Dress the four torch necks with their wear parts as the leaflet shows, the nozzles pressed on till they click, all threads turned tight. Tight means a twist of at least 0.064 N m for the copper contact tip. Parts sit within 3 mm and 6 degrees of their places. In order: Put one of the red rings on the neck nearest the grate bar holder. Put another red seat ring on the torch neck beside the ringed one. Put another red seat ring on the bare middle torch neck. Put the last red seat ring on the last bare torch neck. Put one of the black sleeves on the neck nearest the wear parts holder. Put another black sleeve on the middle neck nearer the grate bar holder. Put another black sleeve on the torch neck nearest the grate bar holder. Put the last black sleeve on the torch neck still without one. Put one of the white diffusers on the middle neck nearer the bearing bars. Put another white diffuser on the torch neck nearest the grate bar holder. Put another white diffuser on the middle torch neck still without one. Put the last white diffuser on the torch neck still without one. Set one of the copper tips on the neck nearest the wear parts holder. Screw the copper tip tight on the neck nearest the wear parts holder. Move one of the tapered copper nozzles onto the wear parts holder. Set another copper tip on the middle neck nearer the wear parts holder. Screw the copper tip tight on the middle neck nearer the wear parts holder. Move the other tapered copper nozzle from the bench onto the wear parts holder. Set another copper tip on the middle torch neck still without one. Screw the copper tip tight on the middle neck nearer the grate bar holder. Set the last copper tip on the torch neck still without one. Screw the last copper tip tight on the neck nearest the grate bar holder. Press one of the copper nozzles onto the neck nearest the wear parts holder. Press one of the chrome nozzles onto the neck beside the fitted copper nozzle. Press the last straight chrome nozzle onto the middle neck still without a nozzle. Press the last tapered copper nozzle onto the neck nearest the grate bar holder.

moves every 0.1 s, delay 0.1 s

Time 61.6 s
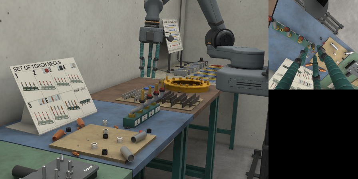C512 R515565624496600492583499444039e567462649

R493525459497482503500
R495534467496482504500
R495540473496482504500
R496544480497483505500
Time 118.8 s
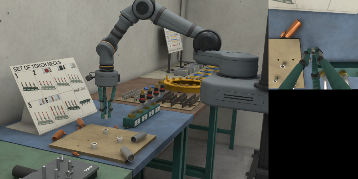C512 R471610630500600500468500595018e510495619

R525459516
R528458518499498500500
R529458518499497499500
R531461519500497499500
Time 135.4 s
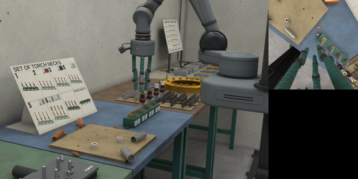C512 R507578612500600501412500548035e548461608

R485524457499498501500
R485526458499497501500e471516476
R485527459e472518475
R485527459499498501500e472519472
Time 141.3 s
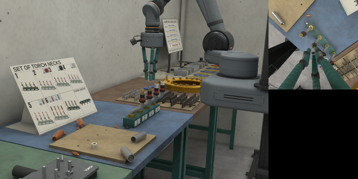C512 R519570643500600499408500540018e560460621

hold
R500500500
hold
hold
R499507499
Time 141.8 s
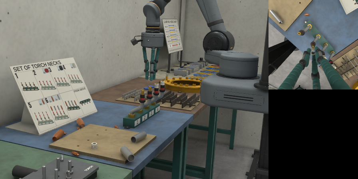C512 R519570644500600500408500540018e560460622

R499513499
R499516500e494506506
R500515500
R500515500
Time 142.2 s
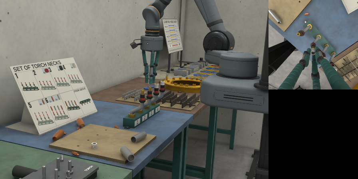C512 R519575644500600500408500540018e558462623

R500514500
R500512500
R500510500
hold
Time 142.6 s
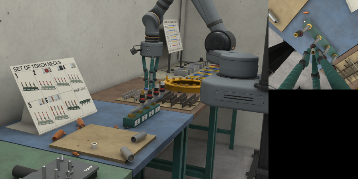C512 R519581644500600500408500540018e555464625

hold
hold
R500501500500500500517
hold
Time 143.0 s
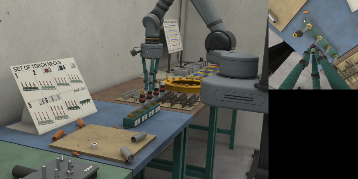C512 R519582644500600500408500540018e554465626

hold
hold
hold
hold
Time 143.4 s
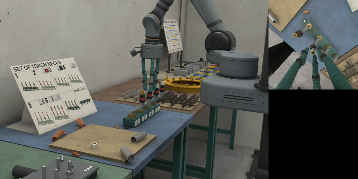C512 R519583644500600500408500540036e554465626

hold
hold
R500492500
R499484499
R498475496
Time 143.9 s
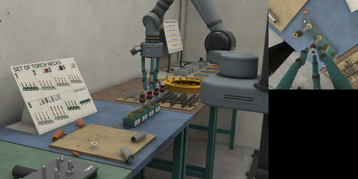C512 R519580644500600500408500540036e555464625

R495472490500501499500
R489480478500502499500
R482491466500502500500
R478498457500503500500
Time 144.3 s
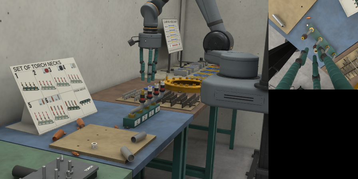C512 R515571637500600500409500542036e558461620

R476500452500503499500
R475500451499503500500
R475501451499503500500
R476504452
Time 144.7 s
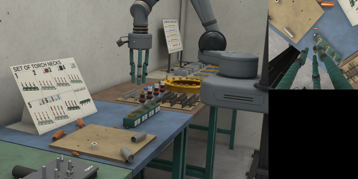C512 R504570617500600500411500546036e551460610

R475507452500502500500
R475510452500503501500e476508478
R476513452499503501500
R478517454499503501500
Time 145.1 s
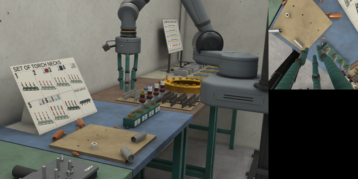C512 R493574596501600501413500549036e540462600

R477520455499503501500
R477524456499502501500
R478527458499502501500
R480529460500503501500
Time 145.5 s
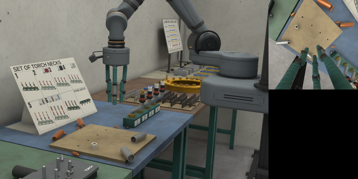C512 R483584577501600500415500553036e526468589

R480530462500503501500
R480531462499503501500
R481530463
R483526468499502501500
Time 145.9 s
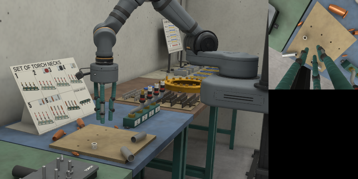C512 R474597559501600501418501557036e513479575

R486521475
R491514484500501501500
R494508491500501501500
R497503496
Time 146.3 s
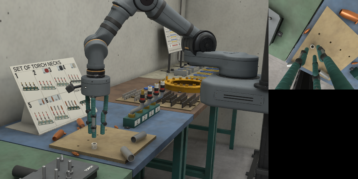C512 R469605550501600501419500558036e505488566

hold
hold
hold
hold
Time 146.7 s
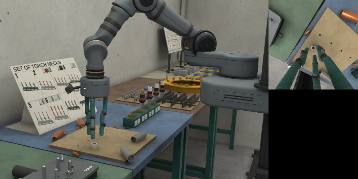C512 R468606549500600500419500559036e505489565

R500507500
R499515500
R499520500
R500521500499500500500
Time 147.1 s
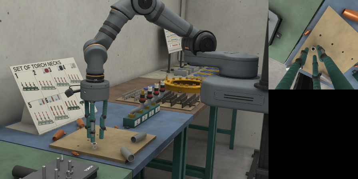C512 R468610549500600500419500559036e504491565

R500516500499500501500
R500510501
R500505500
hold
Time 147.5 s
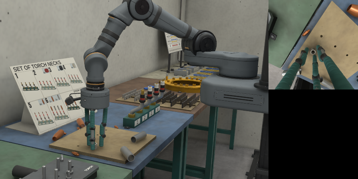C512 R468616549500600500419500559036e501495564

hold
hold
R500500500500500500479
hold
R500500500
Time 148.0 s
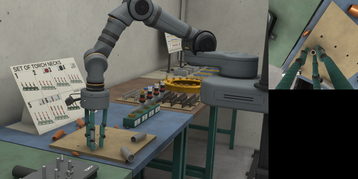C512 R468616549500600500419500559035e501496564

hold
hold
hold
hold
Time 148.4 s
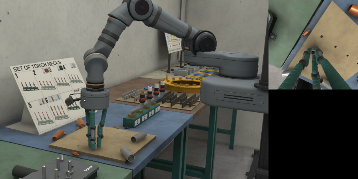C512 R468616549500600500419500559019e501496564

R500500500500500500494
hold
hold
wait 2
R500492500
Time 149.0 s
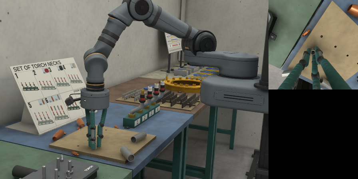C512 R468616549500600500419500559019e501496564

R501483501
R504472507
R508465515
R513461525
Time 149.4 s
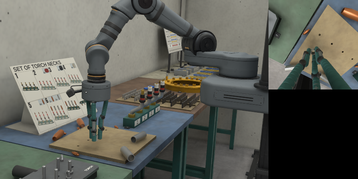C512 R469607551499600500419500559019e504490566

R517462532
R519462535
R520463536
R520465537
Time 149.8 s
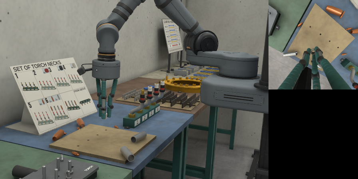C512 R476590565499600499419499559019e515476577

R521468539
R522471542
R523475543e531486530
R525480545501500498500e530489529
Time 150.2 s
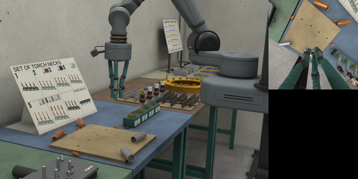C512 R486576581499600499419499559019e530466589

R526485547
R525490548
R525493548
R525497548
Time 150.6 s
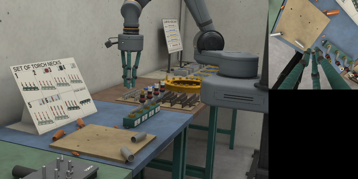C512 R497570601500600499419500558019e543461601

R525500546
R522501540
R517501532
R512501521
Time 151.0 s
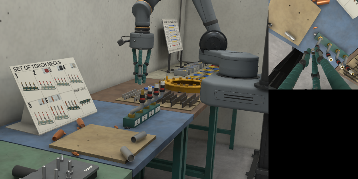C512 R508570620500600499419500558019e553459610

R507501512
R502500505
R500500502
hold
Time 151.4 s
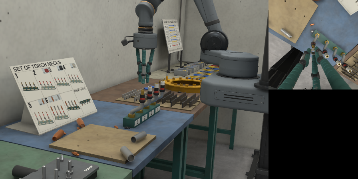C512 R511570625500600500419500558019e555459613

hold
hold
R499506500
R498513500
R498516500
